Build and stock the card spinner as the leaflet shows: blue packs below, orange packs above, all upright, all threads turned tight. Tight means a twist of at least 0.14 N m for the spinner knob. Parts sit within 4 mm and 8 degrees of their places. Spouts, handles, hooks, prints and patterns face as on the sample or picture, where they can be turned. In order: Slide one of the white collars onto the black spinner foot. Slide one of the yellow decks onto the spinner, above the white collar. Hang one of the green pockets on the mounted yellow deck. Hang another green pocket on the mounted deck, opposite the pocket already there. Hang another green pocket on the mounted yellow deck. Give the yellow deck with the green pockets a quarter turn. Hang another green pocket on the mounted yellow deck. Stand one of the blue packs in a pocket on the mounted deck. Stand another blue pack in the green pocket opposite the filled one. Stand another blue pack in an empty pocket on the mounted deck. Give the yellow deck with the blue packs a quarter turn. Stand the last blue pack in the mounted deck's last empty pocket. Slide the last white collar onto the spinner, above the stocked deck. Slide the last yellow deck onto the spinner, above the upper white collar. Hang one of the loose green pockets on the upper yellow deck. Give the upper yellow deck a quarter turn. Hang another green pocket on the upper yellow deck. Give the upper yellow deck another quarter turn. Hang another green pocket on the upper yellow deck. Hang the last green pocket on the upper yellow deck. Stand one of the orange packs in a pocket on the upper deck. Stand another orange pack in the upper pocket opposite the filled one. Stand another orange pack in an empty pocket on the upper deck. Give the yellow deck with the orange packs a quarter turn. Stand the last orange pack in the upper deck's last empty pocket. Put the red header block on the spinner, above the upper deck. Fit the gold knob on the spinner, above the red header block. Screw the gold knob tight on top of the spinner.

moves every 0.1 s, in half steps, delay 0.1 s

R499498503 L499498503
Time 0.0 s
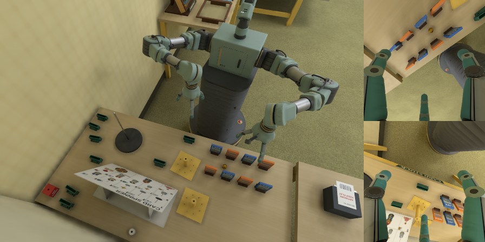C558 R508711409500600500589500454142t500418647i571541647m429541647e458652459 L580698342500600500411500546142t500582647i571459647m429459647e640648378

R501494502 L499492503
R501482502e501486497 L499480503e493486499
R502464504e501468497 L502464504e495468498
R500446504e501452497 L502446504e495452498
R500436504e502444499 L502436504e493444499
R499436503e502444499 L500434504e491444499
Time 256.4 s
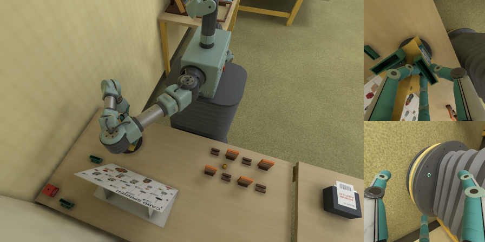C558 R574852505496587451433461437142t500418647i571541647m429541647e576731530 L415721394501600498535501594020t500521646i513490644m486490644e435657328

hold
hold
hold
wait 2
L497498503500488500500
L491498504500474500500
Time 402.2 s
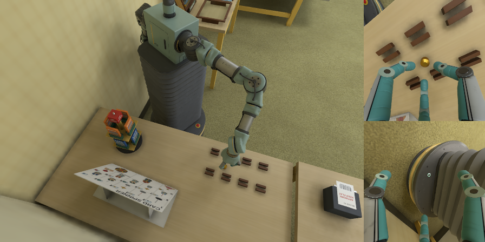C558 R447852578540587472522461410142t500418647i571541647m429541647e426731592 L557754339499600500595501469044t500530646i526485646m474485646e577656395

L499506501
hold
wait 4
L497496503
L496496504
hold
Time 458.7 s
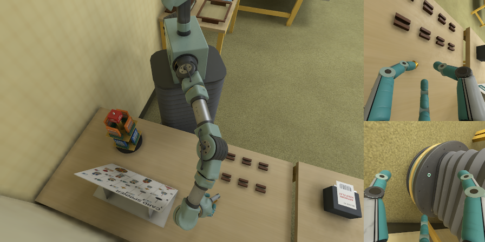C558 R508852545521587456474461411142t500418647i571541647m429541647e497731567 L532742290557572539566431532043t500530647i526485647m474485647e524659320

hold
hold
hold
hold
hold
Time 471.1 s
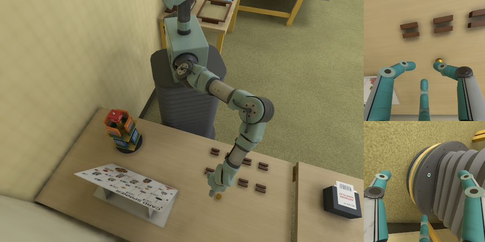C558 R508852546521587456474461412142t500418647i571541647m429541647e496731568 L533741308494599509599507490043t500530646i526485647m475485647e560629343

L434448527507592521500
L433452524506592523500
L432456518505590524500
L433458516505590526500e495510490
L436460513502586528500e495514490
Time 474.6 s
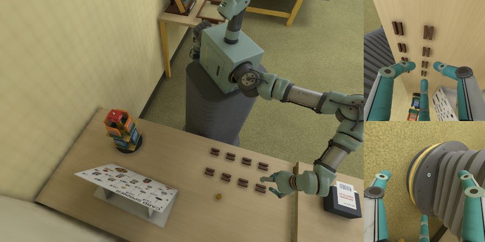C558 R541852527532587463498461408142t500418647i571541647m429541647e524731545 L595722304476594526525532409043t500530646i526485647m474485647e642631341

L471504490497530512500
L443514478492562525500
L423522465487584537500
L422524462486586538500
L422522462484584542500
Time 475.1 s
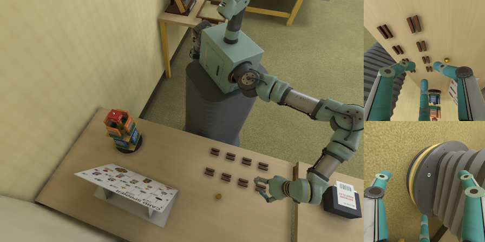C558 R541852527532587463498461408142t500418647i571541647m429541647e524731545 L584725299471590532478526406043t500530646i526485647m474485647e636639332

L421522464481584542500
L423522465479582546500
L422524467478582548500
L425526469476582551500
L426530472473582552500
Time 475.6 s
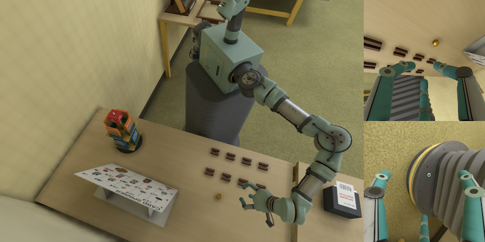C558 R541852527532587463498461408142t500418647i571541647m429541647e524731545 L567730292464584540425499434043t500530646i526485647m474485647e626648321

L432532478472580553500
L436534487471578555500
L445536497470576557500
L454542510468574558500
L466548522467572559500
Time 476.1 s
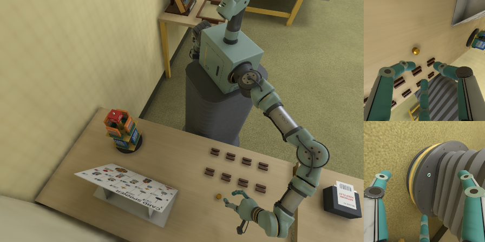C558 R541852527532587463498461408142t500418647i571541647m429541647e524731545 L552739288456576548412453494043t500530646i526485647m474485647e611658312

L474552531467568559500
L480550537469562556500
L486546536470554550500
L491540527479536534500
L496532514489520519500
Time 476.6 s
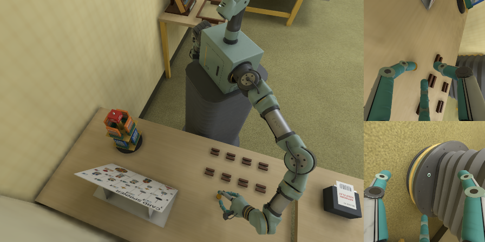C558 R541852527532587463498461408142t500418647i571541647m429541647e524731545 L546750295451568554449427545043t500530646i526485647m474485647e603664309

L499518506
L501506503
hold
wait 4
L502494501
hold
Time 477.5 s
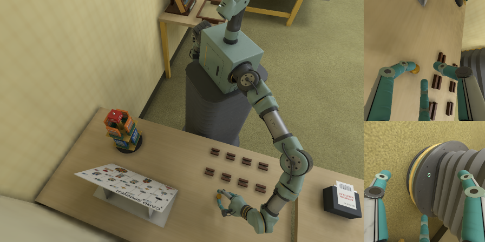C558 R541852527532587463498461408142t500418647i571541647m429541647e524731545 L546754296450567555455426550043t500530646i526485647m474485647e601667309

hold
hold
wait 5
L503486507512482477500
L504476509522464452500
L505466510530448434500
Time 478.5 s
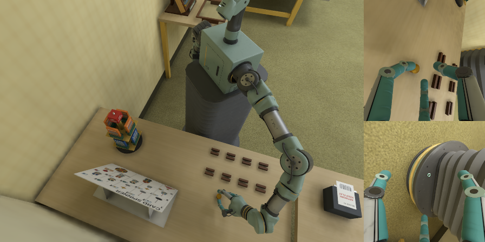C558 R541852527532587463498461408142t500418647i571541647m429541647e524731545 L546753296452569555446428544043t500530646i526485647m474485647e602665309

L506466509530444431500
L506466509528442430500
L506468509525440428500
L505468510522438429500
L504470512518434427500
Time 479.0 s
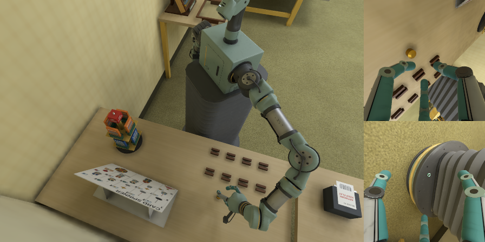C558 R541852527532587463498461408142t500418647i571541647m429541647e524731545 L548747297467578553408460502043t500530646i526485647m474485647e606661310

L504472512515434429500
L503476511512432430500
L503482511509432431500
L502486513506430431500
L501492514504430432500
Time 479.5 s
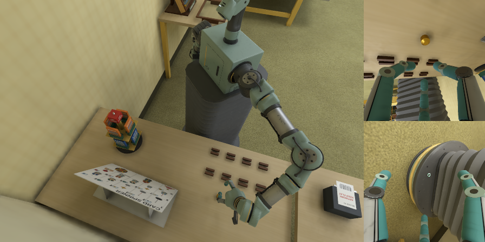C558 R541852527532587463498461408142t500418647i571541647m429541647e524731545 L549742299486585550414515451043t500530646i526485647m474485647e606660310

L501498514499430432500
L497508517496430432500
L496516519492430432500e463508487
L494520517488428434500e460504485
L493520515485428435500e455510489
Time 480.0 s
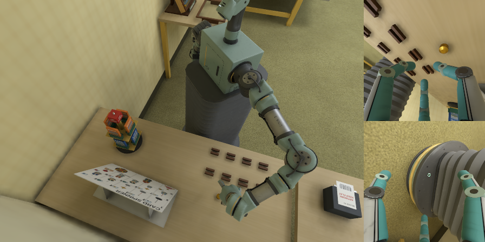C558 R541852527532587463498461408142t500418647i571541647m429541647e524731545 L550743302506588547470547417043t500530646i526485647m474485647e600662308

L493520512481430435500e455514489
L494518513478430435500e452516490
L492514509474430438500
L491510506472430439500
L492508502469432439500
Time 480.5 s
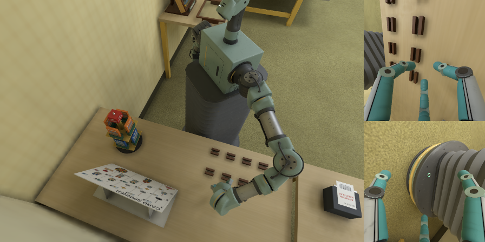C558 R541852527532587463498461408142t500418647i571541647m429541647e524731546 L548748305526587543541530414043t500530646i526485647m474485647e590664306

L491508499464432439500
L490506497462434440500
L486506492458434442500
L485504486455436443500
L484504481452438443500
